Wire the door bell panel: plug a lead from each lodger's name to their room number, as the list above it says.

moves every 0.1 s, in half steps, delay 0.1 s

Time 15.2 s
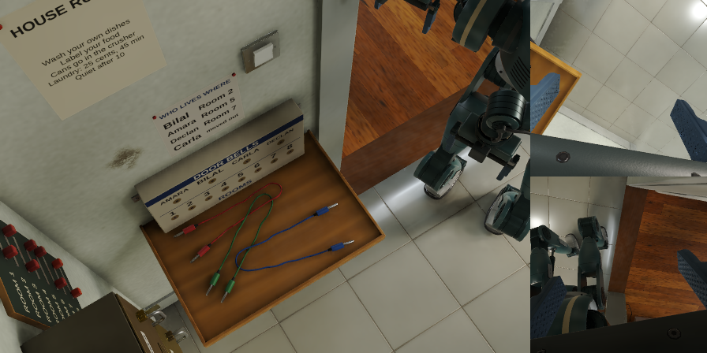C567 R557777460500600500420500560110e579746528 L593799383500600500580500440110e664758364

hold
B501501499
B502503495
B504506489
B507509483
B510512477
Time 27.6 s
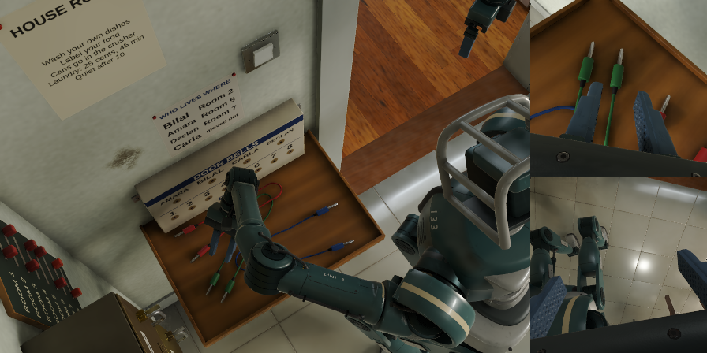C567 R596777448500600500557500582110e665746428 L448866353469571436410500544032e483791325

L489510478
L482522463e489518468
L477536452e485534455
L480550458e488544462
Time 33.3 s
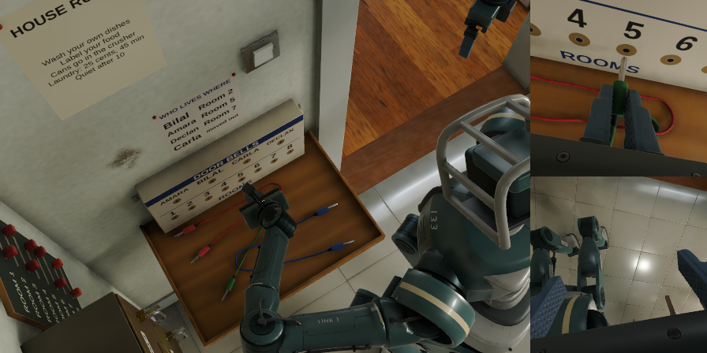C567 R596777448500600500557500582110e665746428 L467866395464570562587500550013e480795293

L495498509
L494500511
L494500513
L492500515
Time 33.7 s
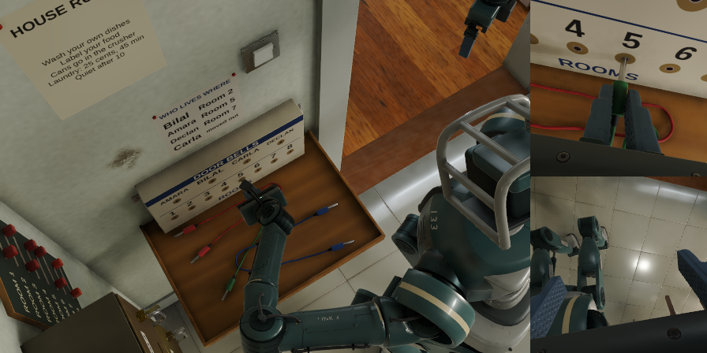C567 R596777448500600500557500582110e665746428 L466866397464570562587500550013e480795295

L489498519
L486498524
L481498529
L479500533e499496530
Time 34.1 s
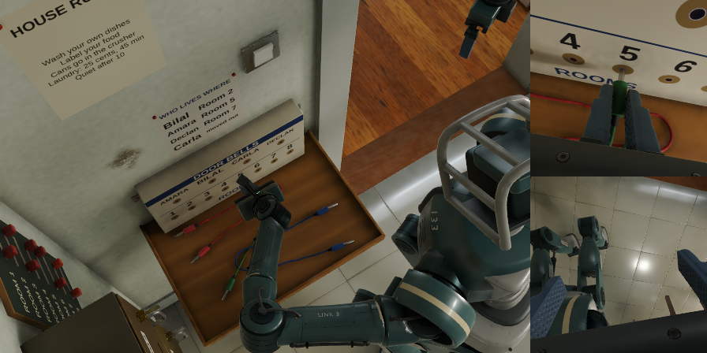C567 R596777447500600500557499582110e665746428 L464866400465570562587499550013e479795299

L479498533e500496528
L476500537e500500528
L479500533
hold
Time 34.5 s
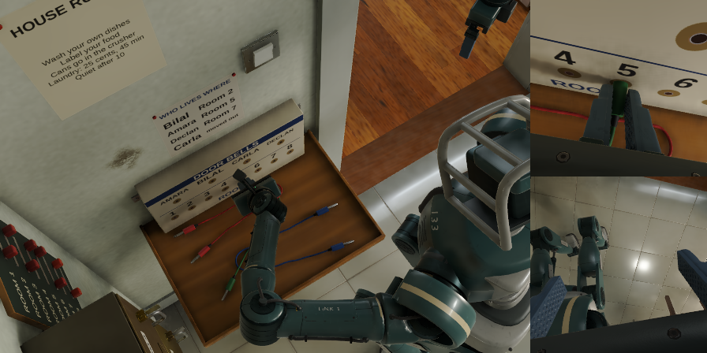C567 R597777447500600501557499582110e665746428 L463866403465571561586499550013e479794302

L484498526504502503500
hold
hold
L489498517
L495498507
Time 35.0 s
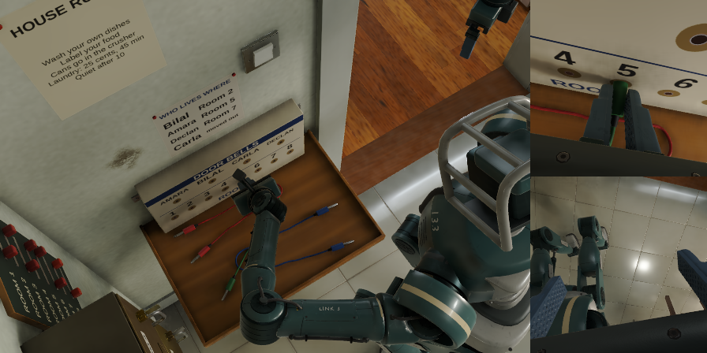C567 R597777447500600501557499582110e665746428 L463866403465571561586499550013e479794303

L498498502
L500498498
L502498498
hold
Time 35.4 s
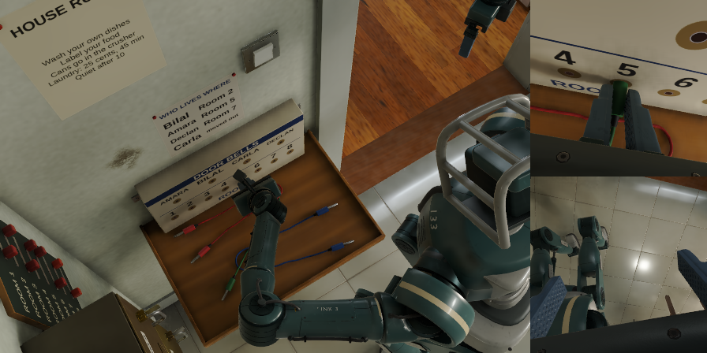C567 R596777448500600500557500582110e665746428 L463866403465570562587500550013e479795301

hold
L500496500502500500519
L500498500
L500498500
hold
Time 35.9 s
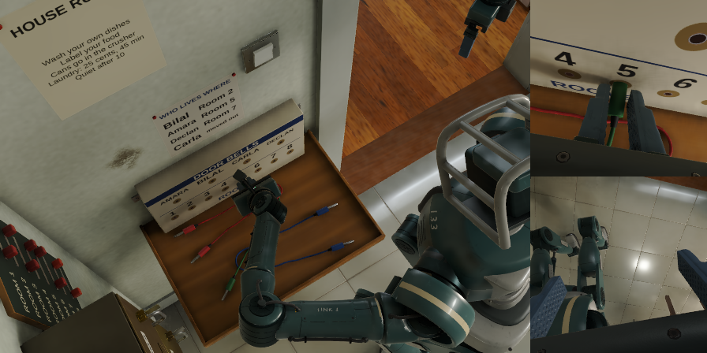C567 R596777448500600500557500582110e665746428 L462865403465570562587499550023e479795301

hold
L500500500
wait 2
L508492489500506500500
L520484475500516500500
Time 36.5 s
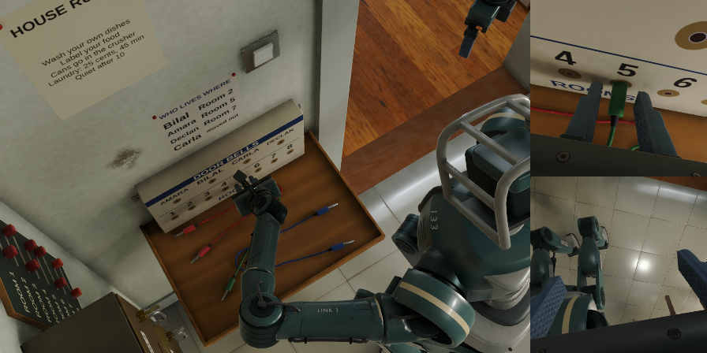C567 R596777448500600500557500582110e665746428 L463865403465570563587499549032e479794300

L538476453500530500500e508484434
L554474440498542500500e514488413
L560478437498548500500e519486418
L559484444498550498500e520476436
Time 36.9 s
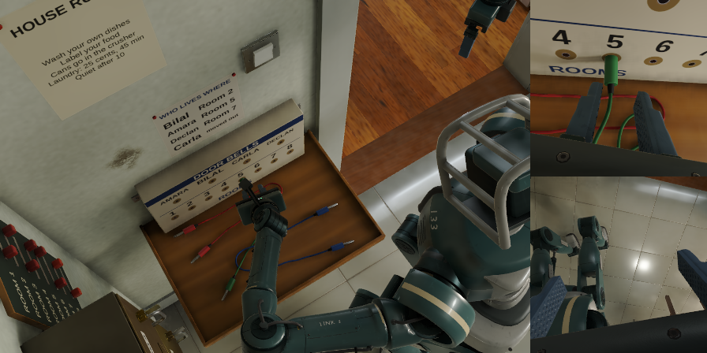C567 R596777448500600500557500582110e665746428 L470861394478570568595500532032e481792288

L556492452500548498500e518484448
L551494459500544500500e516508452
L551498459500544500500e514536450
L557502458498550498500e513548453
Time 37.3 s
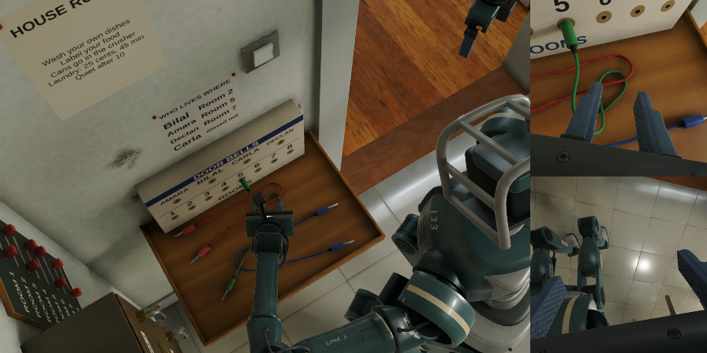C567 R596777448500600500557500582110e665746428 L482859383501570571600500498032e485790275

L560504453500554498500
L562506453500558500500
L562504453500558500500
L558508454500558500500
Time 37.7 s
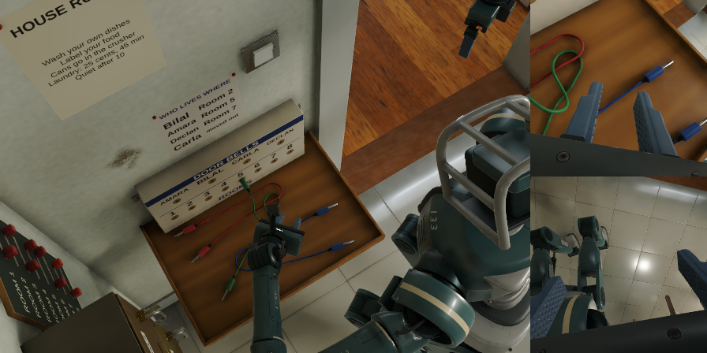C567 R596777448500600500557500582110e665746428 L494859374528570565592500461032e488799267

L553510456500558500500
L547514457500556500500
L545516460500556500500
L535518467500554500500e485504530
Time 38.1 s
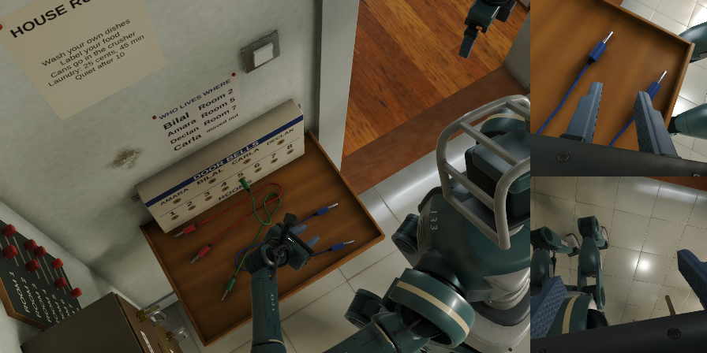C567 R596777448500600500557500582110e665746428 L507862363554571546565500424032e488803267

L526520474500550500500e482502538
L515518482500538500500
L507512491500524500500
L503506496500510500500
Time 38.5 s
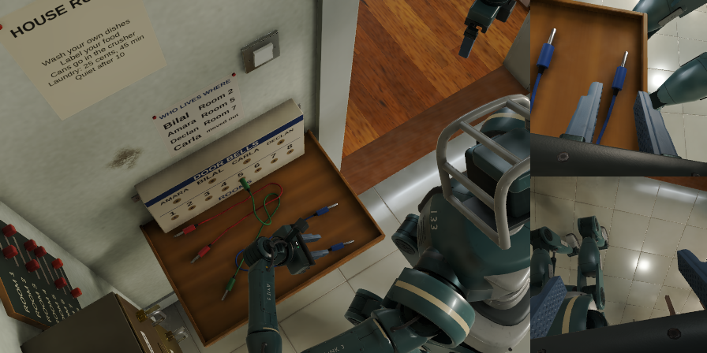C567 R596777448500600500557500582110e665746428 L512866358566571527538500407032e485803274

hold
L500500500500500500500
hold
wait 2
L509504505
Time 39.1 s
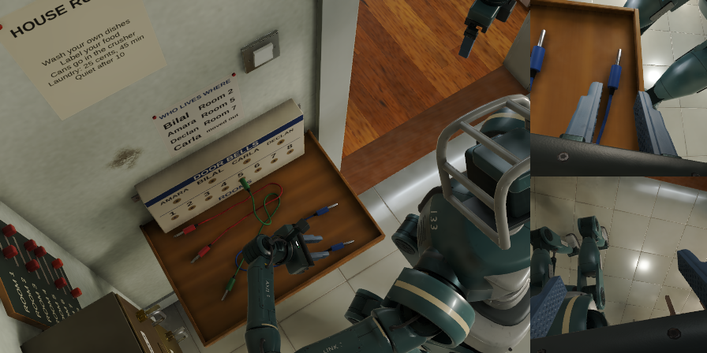C567 R596777448500600500557500582110e665746428 L512866358566571525535500406032e485804274

L522510512
L538522516498502500500
L548536520
L540550516500502500500
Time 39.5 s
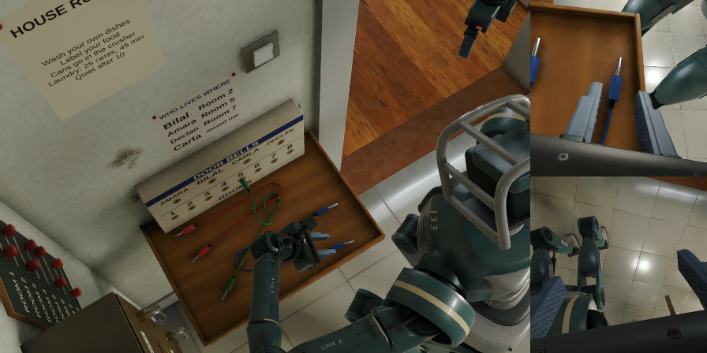C567 R596777448500600500557500582110e665746428 L519871362567571524534499406032e483805278

L525554510
L511542506
L504528503e498508514
L500514500
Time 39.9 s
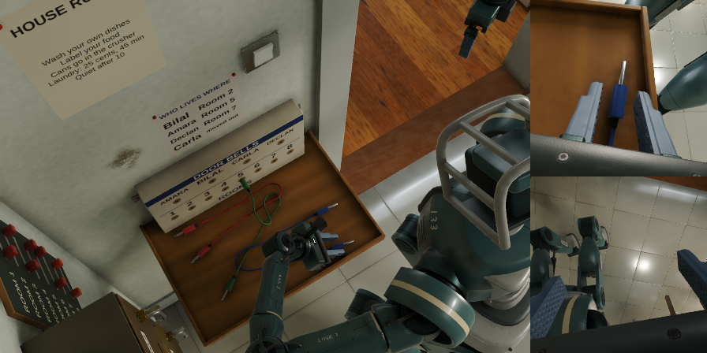C567 R596777448500600500557500582110e665746428 L523880363567571523534499406032e482809282

hold
hold
L500498500500500502468
hold
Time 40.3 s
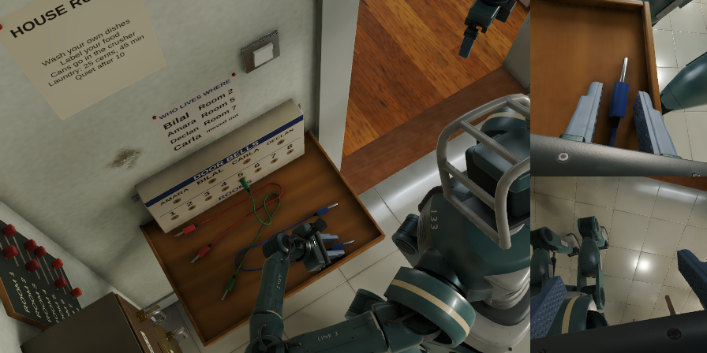C567 R596777448500600500557500582110e665746428 L523880363566571523534500406029e482809283

L500500500
hold
hold
hold
